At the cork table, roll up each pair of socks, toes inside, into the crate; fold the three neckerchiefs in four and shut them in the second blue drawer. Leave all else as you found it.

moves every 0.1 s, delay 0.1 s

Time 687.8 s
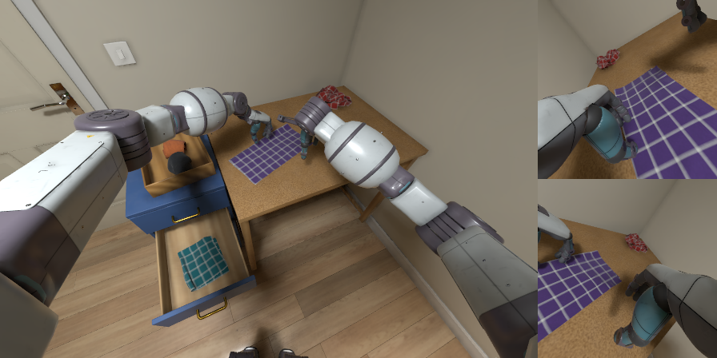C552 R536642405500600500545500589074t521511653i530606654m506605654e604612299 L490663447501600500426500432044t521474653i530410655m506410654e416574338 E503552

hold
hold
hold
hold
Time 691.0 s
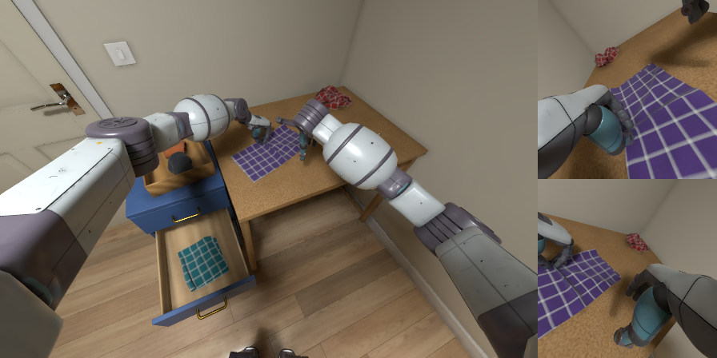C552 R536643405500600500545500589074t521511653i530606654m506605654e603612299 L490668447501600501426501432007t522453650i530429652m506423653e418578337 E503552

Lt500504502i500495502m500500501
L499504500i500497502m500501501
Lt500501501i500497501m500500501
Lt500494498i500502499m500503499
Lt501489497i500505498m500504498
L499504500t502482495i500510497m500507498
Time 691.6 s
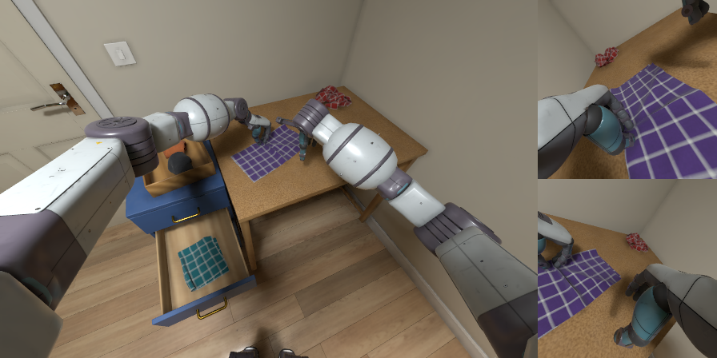C552 R536643405500600500545500589074t521511653i530606654m506605654e603612299 L490668447501600500426501432010t522456652i530429653m506424654e418578337 E503552

Lt502482494i500511496m500507498
Lt502484494i500511496
Lt502484493i499512496m501506498
Lt502484493
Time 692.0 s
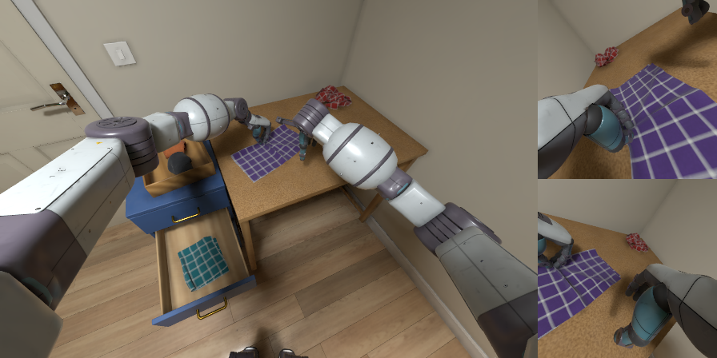C552 R536643405500600500545500589074t521511653i530606654m506605654e603612299 L490668447501600500426501432000t523449651i530431653m506428653e418578337 E503552

Lt502483493i499513495
Lm500505498
Li500513495
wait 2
L500499499
L500494499
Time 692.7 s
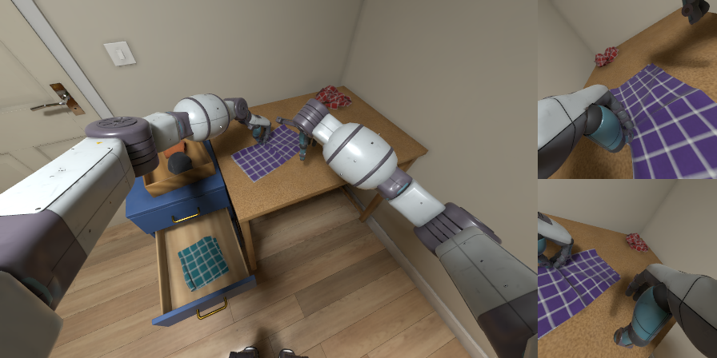C552 R536643405500600500545500589074t521511653i530606654m506605654e603612299 L490668447501600500426501432000t522449651i530431653m506430653e418578337 E503552

L499488500
L500484500500501500500i499514495
L500483500500503500500t502483493
L500484500500505500500
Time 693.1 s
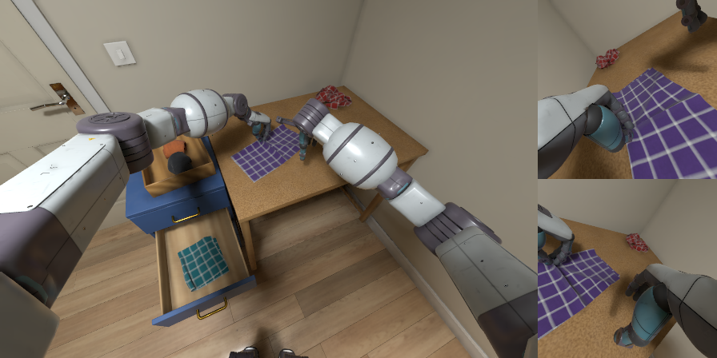C552 R536642405500600500545500589074t521511653i530606654m506605654e603612299 L491662447500600500426500433000t522448651i529431653m506433651e415575337 E503552

L500485500500508501500t502482493m500502500
L500486500499510501500
L500486501499511500500i500515495
L500486501500511500500t503482493
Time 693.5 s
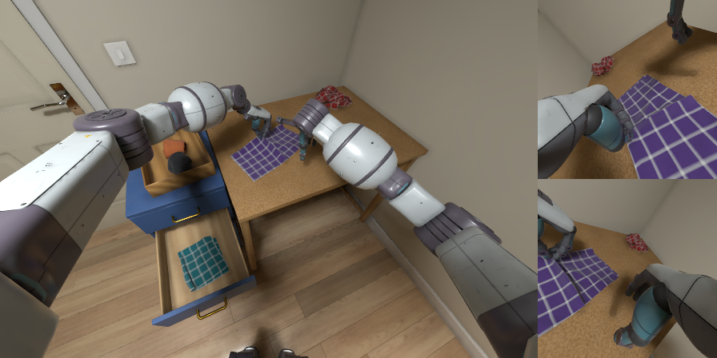C552 R536643405500600500545500589074t521511653i530606654m506605654e603612299 L490656447499600500418500442000t522448651i529431654m506434652e415573338 E503552

L500487500500512500500m500502499
L500488500499511500500t503481492i500515494m500503499
L500492500499509500500i500516494
L501495500500506501500
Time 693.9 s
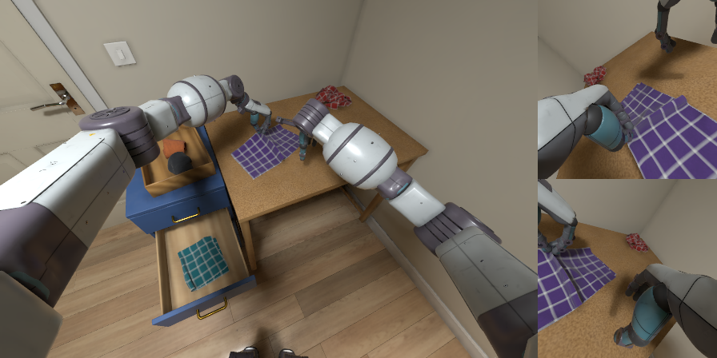C552 R536643405500600500545500589074t521511653i530606654m506605654e603612299 L490651447500600500410500456000t521448651i529432654m506434652e419573339 E503552

L500498500t503480492
L500498500500501500500
hold
hold
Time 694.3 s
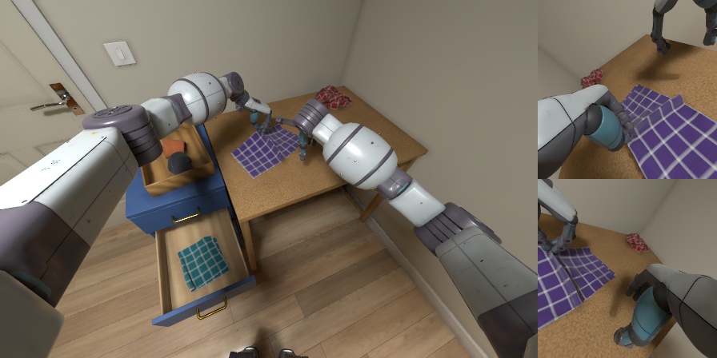C552 R536643404500600500545500589074t521511653i530606654m506605654e603612299 L490650447499600500409500459000t521448651i529432654m506435652e420572339 E503552

L501501500
hold
R497501502t500501500i500498500m500499500
R490501506500501500500
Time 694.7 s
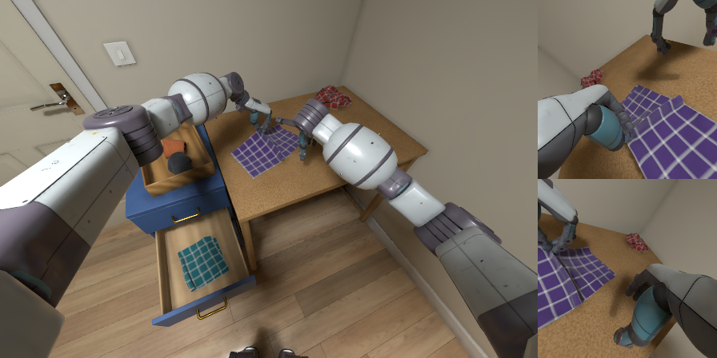C552 R536643405500600500545500589074t521511653i530606654m506605654e603612299 L490650447499600500409500459000t521448651i529432654m506435652e420572339 E503552

R481501512t500504500i500497500m500497500 L499500500500501500500
R474503516501502500500i500499500m500499500e476498517 L499500500500502500500
R472505518501502500500t501509500i500495500m500498500 L499501500499502500500
R473508517500502500500t500502500i500497500m500498500 L500501500499502500500
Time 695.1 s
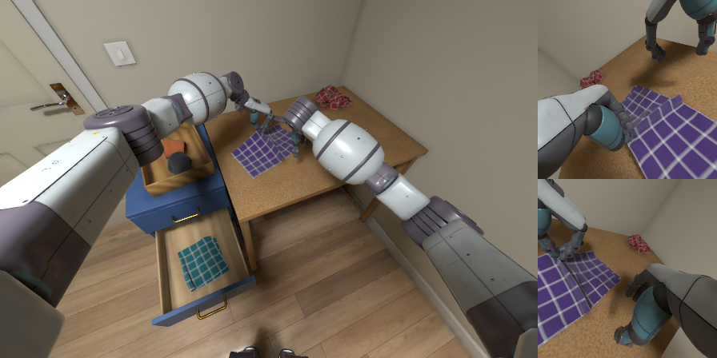C552 R528643410500600500547500588069t521514653i530603654m506603655e597612304 L490650447499600500408500461000t521448651i529432654m506435652e421572339 E503552

R477507516500502500500t500503500i500495500m500495500 L501500500500502500500
R479510514500503500500t500503500i500495500m500495500 L500499500500502500500
R481511512i500495500m500495500 L499501500500502500500
R484512511501502500500t500504500i500495500m500495500 L500500500500502500500
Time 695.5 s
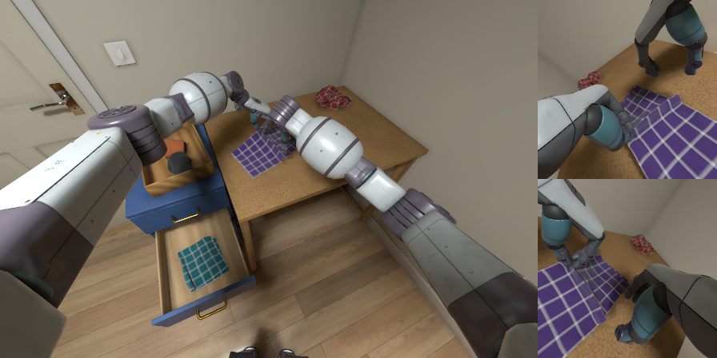C552 R518647416500600499550501586059t522519653i530597654m506599655e585611309 L490650447500600500407499463000t521448651i529432654m506435652e422573340 E503552

R488512509501502500500t500504500i500496500m500495500 L500500500500502500500
R491514507501502500500i500497500m500495500 L500500500500502500500
R492516506t500503500i500498500m500499500 L500501500500502500500
R495520505t500509499i500494499m500497499e493502500
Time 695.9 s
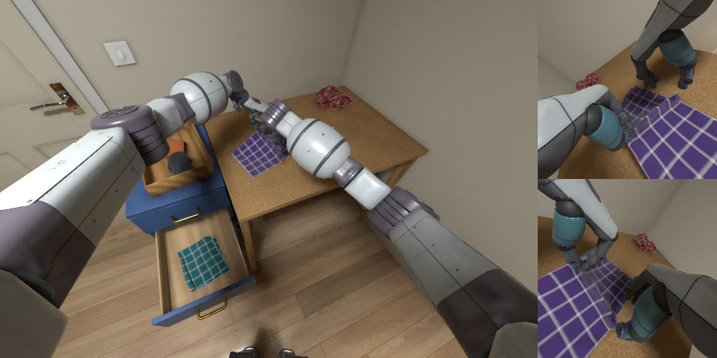C552 R513652420500600500552500585049t522523653i530592655m506593655e578612311 L490650447500600500406500466000t521448651i529432654m506435652e424573340 E503552

R496524504t500501500i500499500m500499500 L501502500500501500500
R496527503 L500503500500501500500
R497528501 L500505499
R499523501
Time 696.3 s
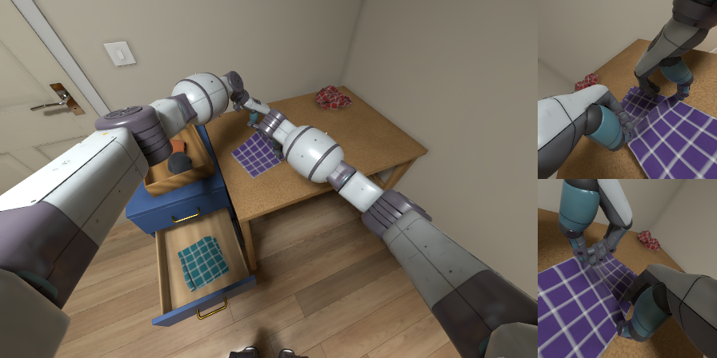C552 R511662421500600500552500585045t522525653i530591654m506592654e575614311 L490651447500600500405500468000t521448651i529432654m506435652e425573340 E503552

R500513501i500501500 L500501500500501500500
R500506500
hold
hold
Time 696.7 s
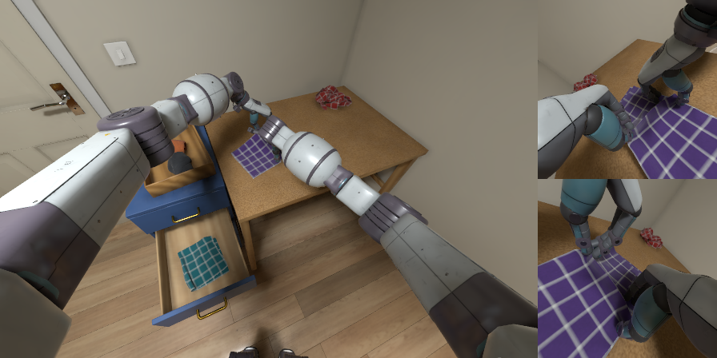C552 R512667422500600500552500585047t522524653i530592654m506592654e573616310 L490652447500600500405500469000t521448651i529432654m506435652e426574340 E503552

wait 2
Rt500503500i500497500m500497500
Ri500499500m500499500
R500500500t500509498i500495499m500497499
Rt500502500i500499500m500499500
Rt500504500i500497500m500498500
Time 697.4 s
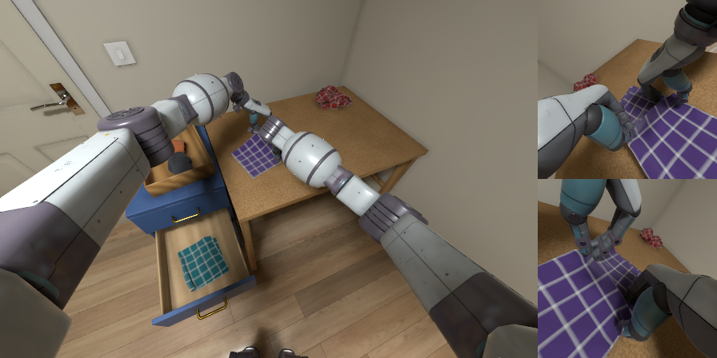C552 R512667422500600501552500585042t522528653i530590654m506590654e573616310 L490652447500600500405500469000t521448651i529432654m506435652e426574340 E503552

Rt500497501i500501501m500500501
Rt500501500i500497500m500497500
Rt500505499i500497499
Rt501514497i500491498m500495498
Rt500501500i500499500m500498500
Rt500502500i500498500m500498500
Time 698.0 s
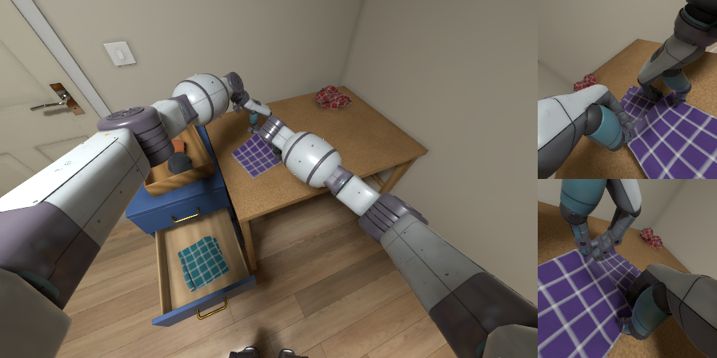C552 R512667422500600501552500585030t522534652i530584654m506586654e573616310 L490652447500600500405500469000t521448651i529432654m506435652e426574340 E503552

Rt499493502i500503501m500501501
Rt499499501i500500501m500499500
Rt500499500i500501500
Rt500507499i500496500m500497500
Rt500501500i500498500m500498500
Rt500503500m500499500
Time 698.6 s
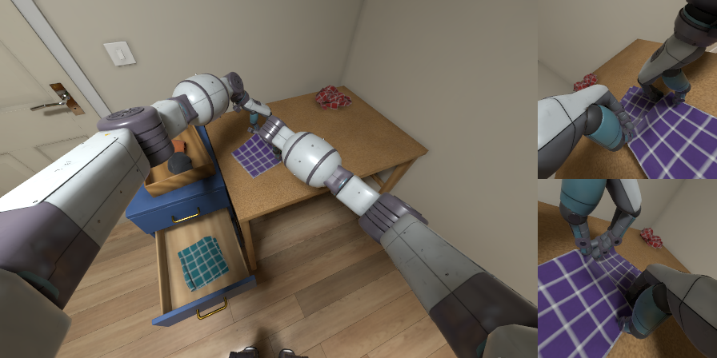C552 R511667422500600501552500585028t522535653i530583654m506583654e573616310 L490652447500600500405500469000t521448651i529432654m506435652e426574340 E503552

Rt500497501
Rt500501500i500499500
Rt500504499i500497499m500498499
Rt501509498i500494499m500496500
Rt501515496i500490498m500494499
Rt502520494i500487496m500493498
Rt502518494i500488496m500493498
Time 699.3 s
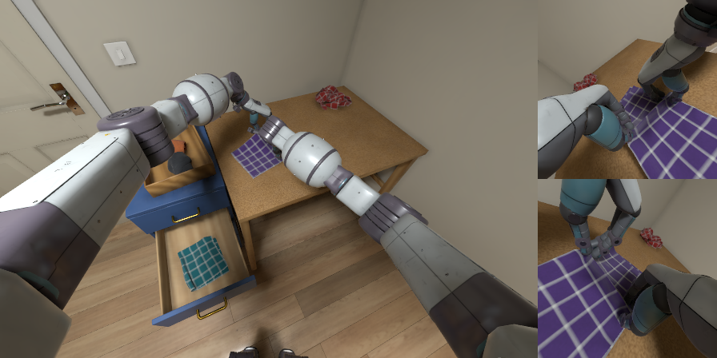C552 R512667422500600501552500585013t522544651i530576653m506579654e573616310 L490652447500600500405500469000t521448651i529432654m506435652e426574340 E503552

Rt501513496i500491497m500494498
hold
Rt501511496i499490497m500496499
Rt501512495i499488496
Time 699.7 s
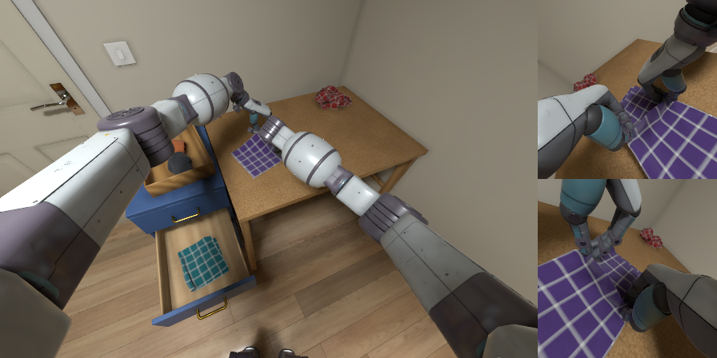C552 R512667422500600501552500585000t523553649i530572653m506571651e573616310 L490652447500600500405500469000t521448651i529432654m506435652e426574340 E503552

Rm500497500
Rt501513495i500487496m500497500
hold
Rt502514495m500497499
Ri500486495m501497499
Rt502515494
Rm500497499
hold
Rt501516494
R500499500i499485495
R500495500m501497499 L500499501
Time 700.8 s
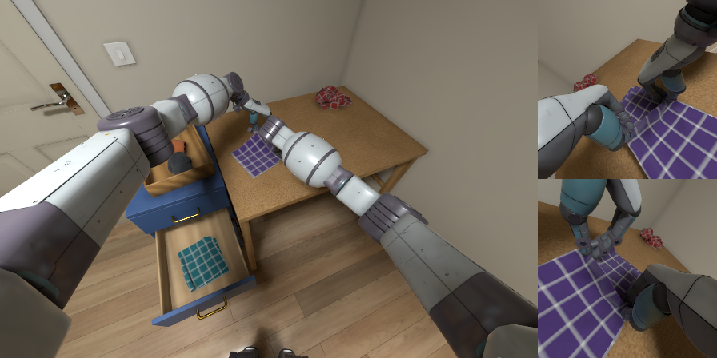C552 R512667422500600501552500585000t523553650i530571654m506568652e573616310 L490652447500600500405500469000t521448651i529432654m506435652e426574340 E503552

R500491500500499500500
R500487500t501517493i499484494m501496499 L499498501500499500500
R501486500500499499500e505494504 L499498500
R500485500500499499500e505493505 L499497500e496496501
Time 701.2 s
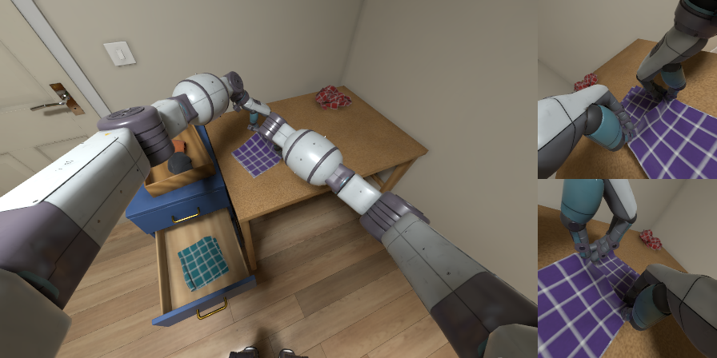C552 R511663421500600501552500586000t523553651i530571654m506567652e574615310 L490651447500600500405500468000t521448651i529432654m506435652e426574340 E503552

R500485500499498500500 Le497495501
R500486499 L500497501
R501485499 L500498500500499499500
R500485500500499500500 L500498501
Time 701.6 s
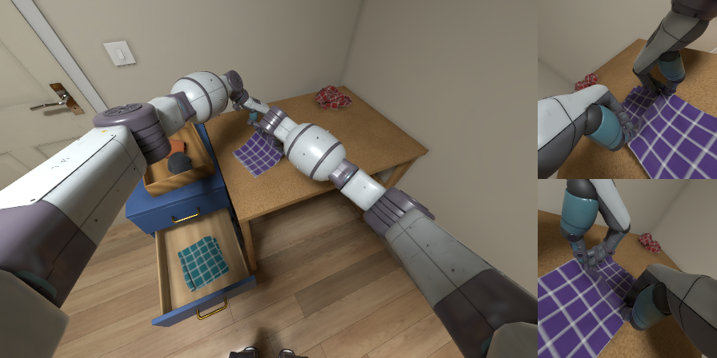C552 R512657421500600500550500587000t523552651i530571654m507567652e576613311 L490650447500600500405500468000t521448651i529432654m506435652e425572340 E503552

R500485500500498500500 L499498500
R499485500 L500497500
R500487500500499500500
R500489500500499500500 L500499501500499500500
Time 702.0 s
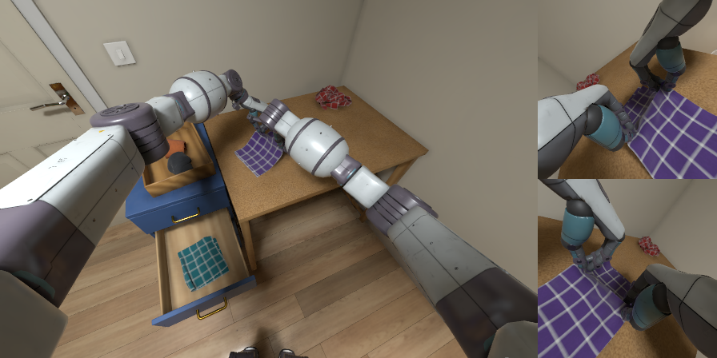C552 R512651421500600500548500588000t523552651i530571654m507567652e577611312 L490649447500600500406500467000t521448651i529432654m506435652e424572340 E503552

R500495499
R500497500
L500499500
hold
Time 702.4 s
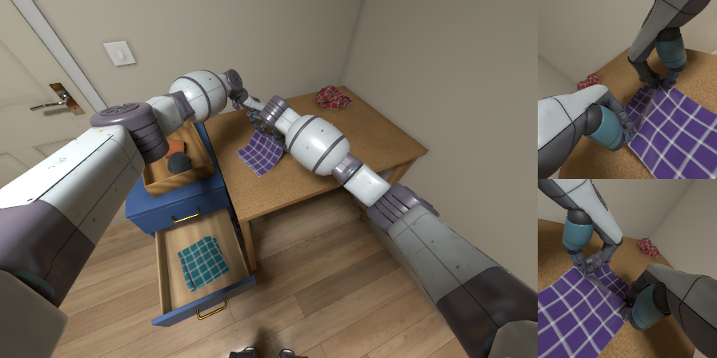C552 R512649421500600500548500588000t523552651i530571654m507567652e577611313 L490649447500600500406500466000t521448651i529432654m506435652e424572340 E503552

hold
hold
R500495500 L500495500500501500500
R500489500 L500489501
R501482500500501500500 L499482502500502500500
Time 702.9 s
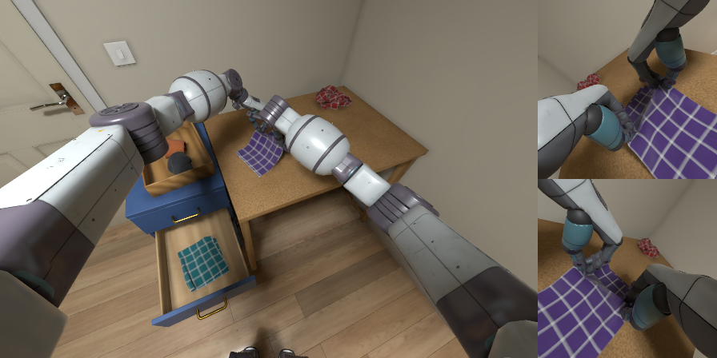C552 R512648421500600500548500588000t523552651i530571654m507567652e577610313 L490648447500600500406500466000t521448651i529432654m506435652e424571340 E503552

R501479499e502491505 L499480501500502501500
R500478499500501500500e502490506 L499478500
R501478499500501500500e502490506 L499477500500501500500
R500479497 L499479498
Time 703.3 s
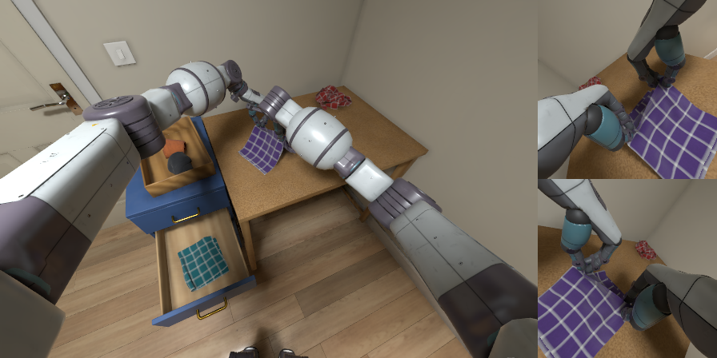C552 R512640421500600500549500587000t523552651i530571654m507567652e578607315 L490640448500600500405500469000t521448651i529432654m506435652e422567341 E503552

R499478497 L499479497500500500500
R498477497499499500500 L498477496
R498478496 L496478495500499500500
R497479495500499500500 L496479494
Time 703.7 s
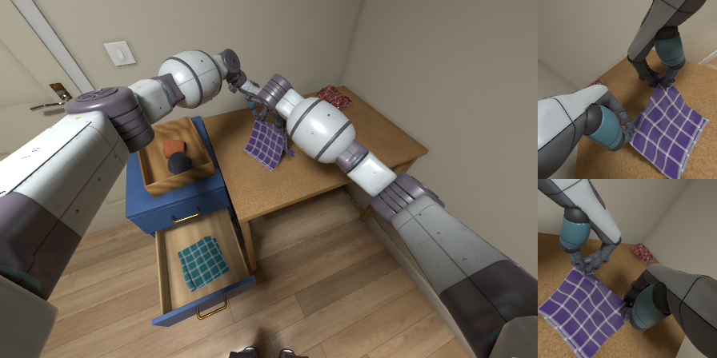C552 R512632420500600500549500587000t523552651i530571654m507567652e579605317 L489631447499600500405500469000t521448651i529432654m506435652e417563341 E503552

R497479494500499500500 L496479494500499499500e482487498
R497479494500498499500 L496479493500498499500
R497479494501498499500 L495479492500498499500
R497480494501498499500e504493503 L494480492500498498500
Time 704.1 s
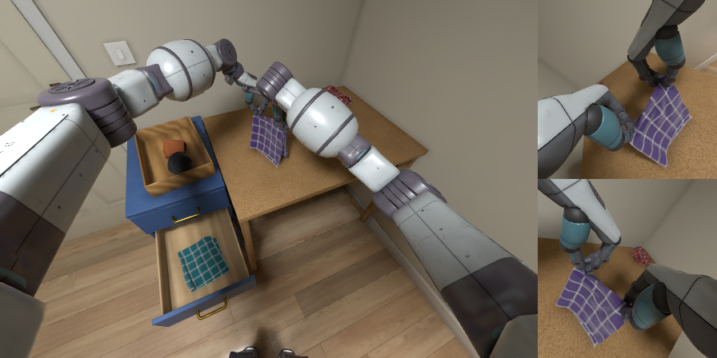C552 R510623417500600500547500588000t523552651i530571654m507567652e579602318 L487623444500600501406500467000t521448651i529432654m506435652e410558340 E503552

R496480493502498499500e505493503 L494480492501498498500
R496480492502498499500e504493503 L494481491501498498500
R495482491502498499500 L494482490500498498500
R496485494 L494485491500498498500
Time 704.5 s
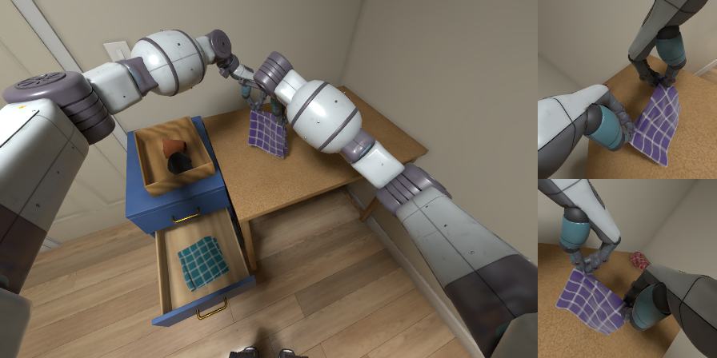C552 R509615415502600503544497590000t523552651i530571654m507567652e581600319 L485615441502600502407503464000t521448651i529432654m506435652e401555337 E503552

R497489496500499500500 L496489494500499498500
R499495498500499500500
L500499500
hold
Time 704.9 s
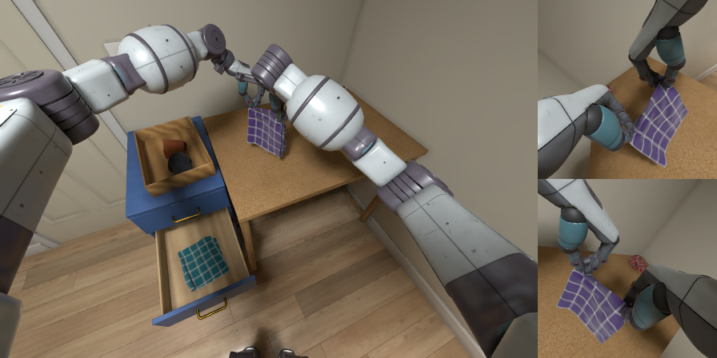C552 R508610413502600504543495590000t523552651i530571654m507567652e581598320 L483610438504600502407505463000t521448651i529432654m506435652e396554336 E503552

hold
hold
hold
R499500499 L499499500
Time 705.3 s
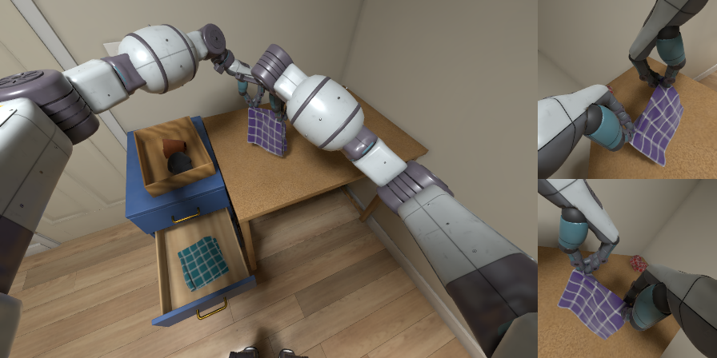C552 R508610413502600504543495590000t523552651i530571654m507567652e581598320 L483610438504600502407505463000t521448651i529432654m506435652e396554335 E503552

R499500500
hold
hold
hold
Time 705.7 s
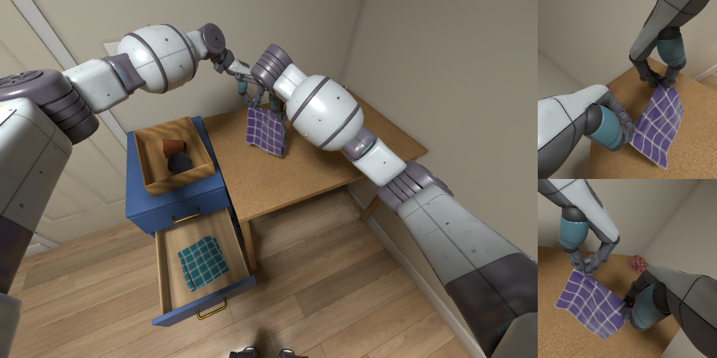C552 R508610413502600504543495590000t523552651i530571654m507567652e581598320 L483610438504600502407505463000t521448651i529432654m506435652e396554335 E503552

hold
hold
hold
hold
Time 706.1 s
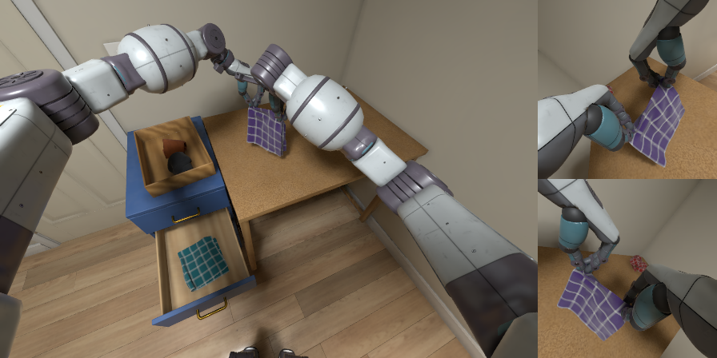C552 R508610413502600504543495590000t523552651i530571654m507567652e581598320 L483610438504600502407505463000t521448651i529432654m506435652e396554335 E503552

hold
hold
hold
hold
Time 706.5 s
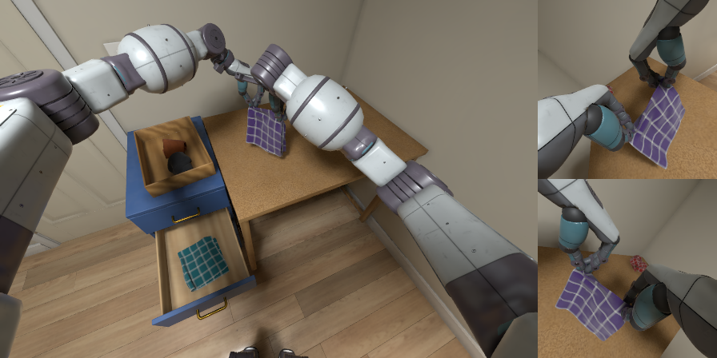C552 R508610413502600504543495590000t523552651i530571654m507567652e581598320 L483610438504600502407505463000t521448651i529432654m506435652e396554335 E503552

hold
hold
hold
hold
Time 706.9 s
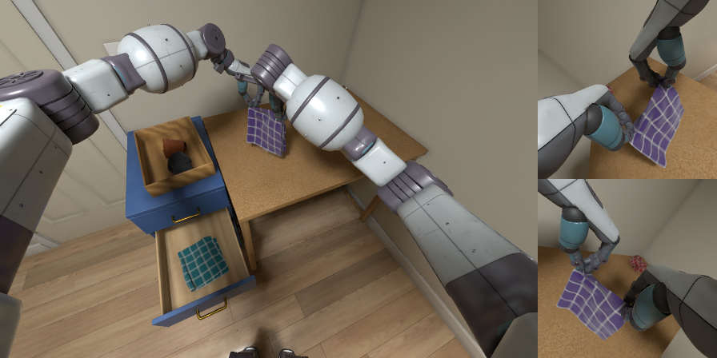C552 R508610413502600504543495590000t523552651i530571654m507567652e581598320 L483610438504600502407505463000t521448651i529432654m506435652e396554335 E503552

hold
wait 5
R497499494500498500500 L496499492500498500500
R494498488501496500500 L491498484501495500500
R490496482501494500500 L484497475501493499500e463493482
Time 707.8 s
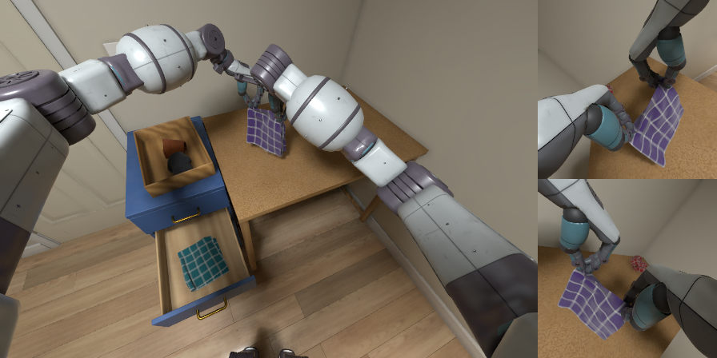C552 R507610411502600504541495591000t523552651i530571654m507567652e581599319 L482610436504600502408504461000t521448651i529432654m506435652e394553334 E503552

R488495479501492500500 L481496470501492499500e459491478
R487496478501491500500 L479496469500492499500e459491476
R488499478500491500500 L480499469500492499500e462494476
R488499479500492500500 L481499470500492499500e464494475
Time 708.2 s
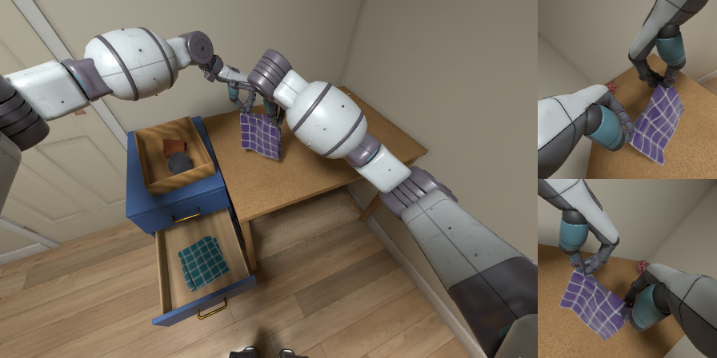C552 R502609403502600507531493595000t523552651i530571654m507567652e584601318 L475609425505600504413506451000t521448651i529432654m506435652e379550327 E503552

R487497480500492500500 L481497470500491499500i500516493e466492474
R485499478501492500500 L480498470500491499500e468493474
R485499478501491500500 L480499469500492499500t503480492e470494473
R485499479500491499500 L480500470500492499500e471495472
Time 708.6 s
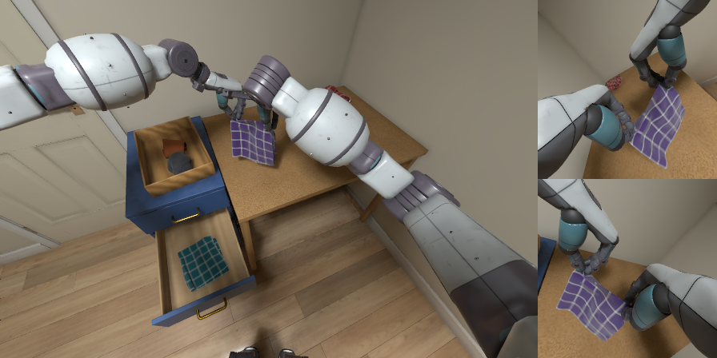C552 R496608394501600508520492598000t523552651i530571654m507567652e585602316 L467608413505600505420507441000t521448651i530432654m506435652e364547316 E503552

R485498481500492500500 L480498471500492499500e473495472
R484500480500492500500 L480501471500492499500m500503499e474497472
R484501480501491500500 L480500471500492499500e475497471
R484499480501491500500t502518493 L480498471500491499500
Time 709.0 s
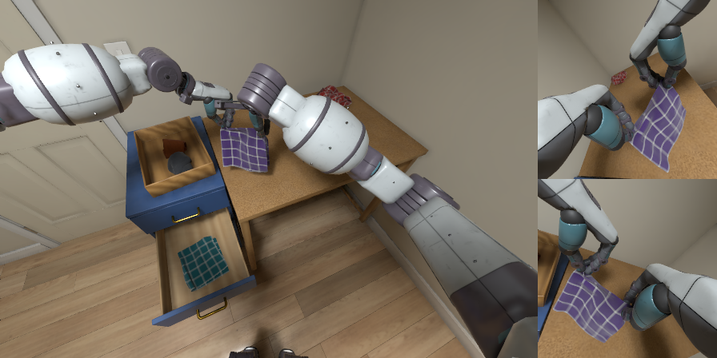C552 R490608386501600509508491599000t523552651i530571654m507567652e585604315 L458608401506600507427509432000t522447651i530431654m506435652e353546305 E503552

R483499480500492500500 L479498471500491499500i499517493
R483500480500492500500 L479501470500492500500
R482500481500492500500i499484494e497501501 L479501471499492500500
R481501482499492500500 L479501472499492500500m501503499
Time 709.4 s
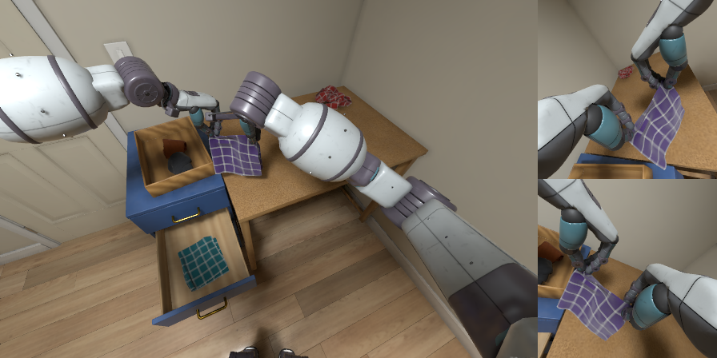C552 R483608378500599510496490599000t523553651i530571654m507567652e584606314 L450608389506599508436510424000t522447651i531432654m506435652e343545292 E503552

R480502482498492500500i499483494 L478502472498492500500
R478504482498492500500m500496498 L477504471498493501500
R477505482498492500500 L476505471498493501500
R476506481498492500500t502519492 L475506471498493501500
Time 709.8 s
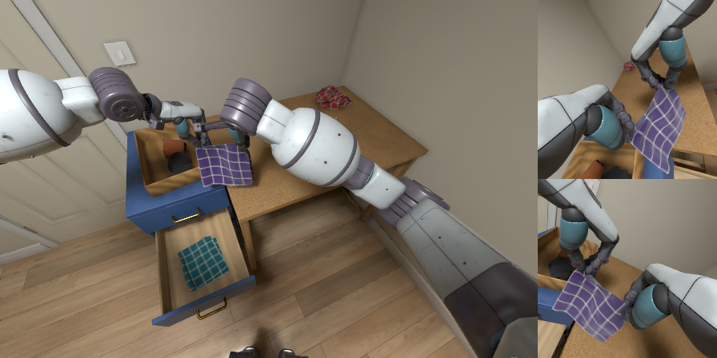C552 R475609371499600508484492598000t522552651i529570654m506567652e581606315 L440609378505600507445508417000t522447651i531432654m506435652e336545280 E503552

R476507481498492499500m500496498 L475507471498492501500
R476508481498493499500 L475508471498492501500
R476509482498493500500e488503502 L476509472498492501500
R476510482498492500500 L476510473498493501500
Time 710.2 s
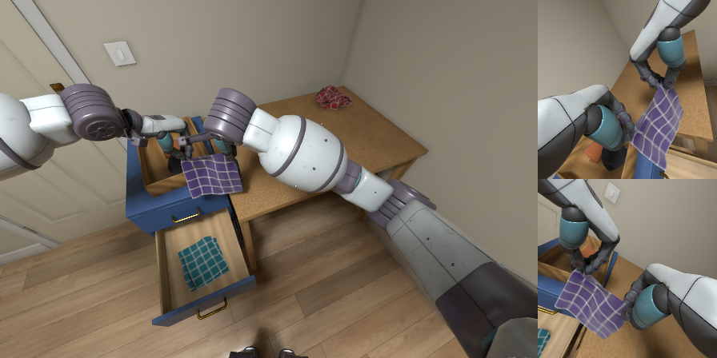C552 R465612363499600505474495596000t522552651i529570655m506566652e576608315 L430612366503600505455506411000t522447651i531432654m506435652e330545266 E503552

R478510483498492500500 L477511472498493501500
R478511482498492500500 L478511473498492501500
R479512482498492500500 L480511473498492501500
R481513483498493500500 L482512474498492501500
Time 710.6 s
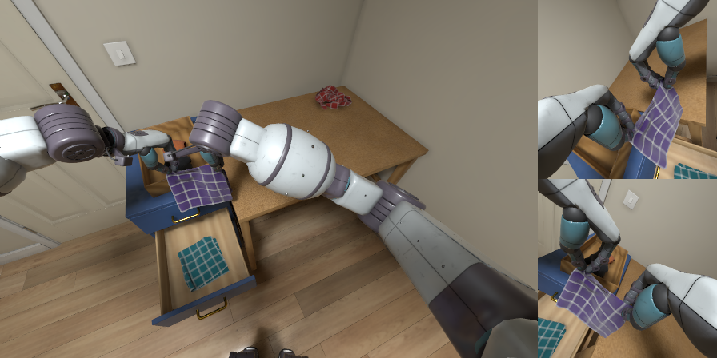C552 R456616355499600503463497593000t522552651i529570655m506566652e571610315 L420616355502600503465504406000t522447651i531432654m506435652e326544252 E503552

R483513484498493500500 L484513475498493501500
R484514485499492500500 L486514477498493501500
R487514486499492500500 L488514477498493501500
R489516486499493500500 L490515477498493501500
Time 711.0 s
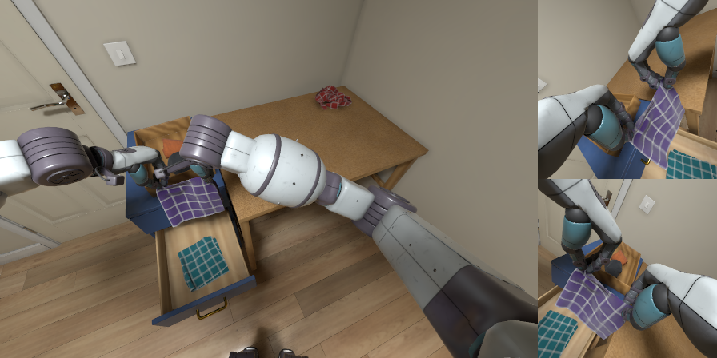C552 R449621349500600501453499588000t522552651i529570655m506566652e567613314 L414622345500600501475501403000t522447651i531432654m506435652e324543242 E503552

R490518485499494500500e500506495 L492518477499494501500
R491522485500495500500 L492522478500494500500
R491524486500495500500 L493524478500495500500
R492528486500495500500 L493528478500495500500
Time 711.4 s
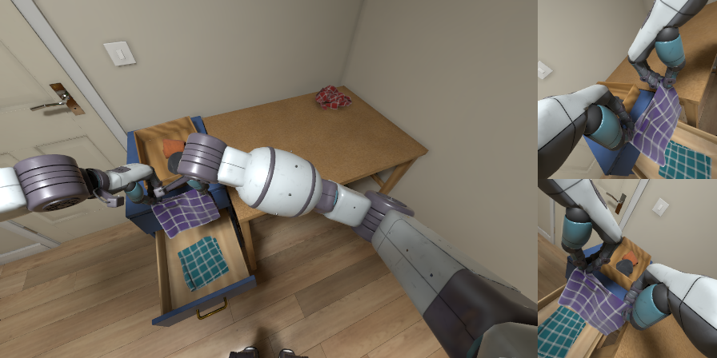C552 R445629343500600500446500584000t522552651i529570655m506566652e567615312 L410630336500600500483500401000t522447651i531432654m506435652e324542235 E503552

R492530486500494500500 L495529478500495500500
R493532486500494501500 L496532478500494500500
R494532486500494501500e506511489 L496532479500494500500
R496533485500495500500e507510489 L497533479499495500500
